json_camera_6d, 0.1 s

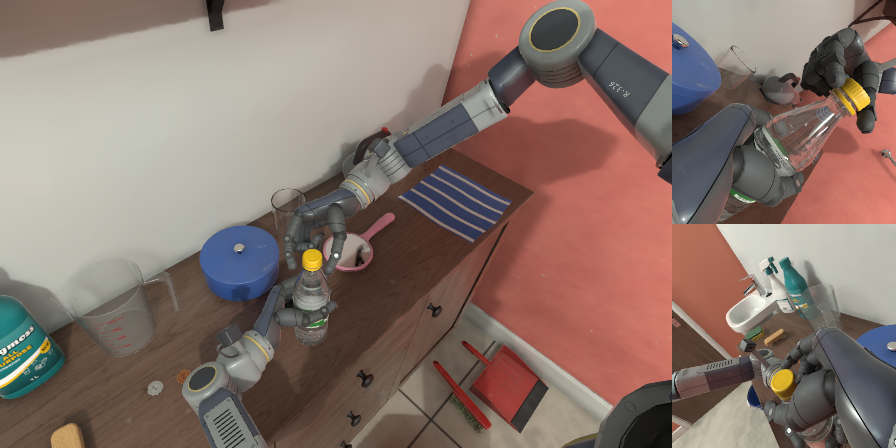R -39 62 629, -10 93 -35, -99 -11 1, 26, tips 15 18 124, 15 76 125, 6 44 74, -10 40 66, -22 39 59. L -17 127 706, 95 -16 26, 30 69 -66, 34, tips 19 -25 123, 21 -84 126, 5 -63 127, -12 -71 121, -26 -90 109. Camera 696, 7 -71 -70
{"right": {"position": [-0.039, 0.062, 0.629], "rotation": [0.030, -0.348, -0.937, -0.994, -0.107, 0.008], "gripper": 0.026, "thumb": [0.015, 0.018, 0.124], "index": [0.015, 0.076, 0.125], "middle": [0.006, 0.044, 0.074], "ring": [-0.010, 0.040, 0.066], "little": [-0.022, 0.039, 0.059]}, "left": {"position": [-0.017, 0.127, 0.706], "rotation": [0.078, -0.706, -0.704, 0.298, 0.690, -0.659], "gripper": 0.034, "thumb": [0.019, -0.025, 0.123], "index": [0.021, -0.084, 0.126], "middle": [0.005, -0.063, 0.127], "ring": [-0.012, -0.071, 0.121], "little": [-0.026, -0.090, 0.109]}}

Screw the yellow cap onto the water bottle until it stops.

{"right": {"position": [-0.038, 0.062, 0.628], "rotation": [0.088, -0.345, -0.935, -0.996, -0.008, -0.091], "gripper": 0.026, "thumb": [0.015, 0.019, 0.124], "index": [0.015, 0.076, 0.125], "middle": [0.006, 0.044, 0.074], "ring": [-0.010, 0.040, 0.066], "little": [-0.022, 0.039, 0.058]}, "left": {"position": [-0.015, 0.129, 0.705], "rotation": [0.068, -0.706, -0.705, 0.214, 0.701, -0.680], "gripper": 0.019, "thumb": [0.016, -0.040, 0.120], "index": [0.021, -0.084, 0.126], "middle": [0.005, -0.052, 0.123], "ring": [-0.012, -0.070, 0.121], "little": [-0.027, -0.088, 0.110]}}
